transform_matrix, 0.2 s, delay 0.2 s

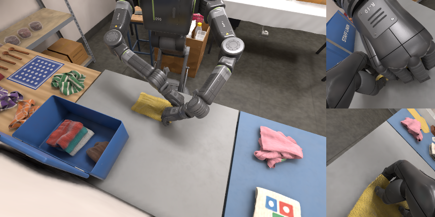R 486 157 805, 0 -6 -100, 4 100 -6, 3, tips 16 42 122, 21 61 125, 4 60 125, -13 56 122, -28 57 109. L 578 148 805, -1 -6 -100, 4 100 -6, 0, tips 16 -42 122, 21 -59 125, 3 -56 124, -13 -53 122, -28 -55 109. Base. Camera 964 209 1514, -53 -13 -84, -24 97 0
right matrix: -0.999 0.039 -0.003 0.486 0.039 0.997 -0.061 0.157 0.001 -0.061 -0.998 0.805; gripper: 0.003; thumb: 0.016 0.042 0.122; index: 0.021 0.061 0.125; middle: 0.004 0.060 0.125; ring: -0.013 0.056 0.122; little: -0.028 0.057 0.109
left matrix: -0.999 0.041 -0.005 0.578 0.041 0.997 -0.060 0.148 0.003 -0.060 -0.998 0.805; gripper: 0.000; thumb: 0.016 -0.042 0.122; index: 0.021 -0.059 0.125; middle: 0.003 -0.056 0.124; ring: -0.013 -0.053 0.122; little: -0.028 -0.055 0.109
base: 0.000 0.000 0.000

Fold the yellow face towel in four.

right matrix: -0.999 0.050 0.002 0.484 0.050 0.999 0.018 0.146 -0.001 0.018 -1.000 0.825; gripper: 0.000; thumb: 0.017 0.059 0.114; index: 0.020 0.046 0.120; middle: 0.004 0.052 0.122; ring: -0.013 0.054 0.121; little: -0.028 0.056 0.109
left matrix: -0.999 0.049 0.002 0.576 0.049 0.999 0.018 0.136 -0.001 0.018 -1.000 0.826; thumb: 0.017 -0.061 0.114; index: 0.020 -0.045 0.120; middle: 0.004 -0.051 0.123; little: -0.028 -0.054 0.109
